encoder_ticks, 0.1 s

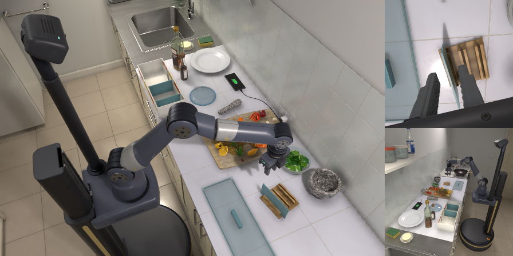R joints 23 49 49 0 81 54, 601 -225 193, 0 0 -100, 97 23 0, 27. Torso joints 580. Base. Camera 117 -714 1226, 21 60 -77, 93 -37 -4
2306,2607,2609,2050,2974,2664,27,580,0,0,2048

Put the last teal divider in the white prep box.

2311,2614,2598,2046,2973,2666,27,580,0,0,2048
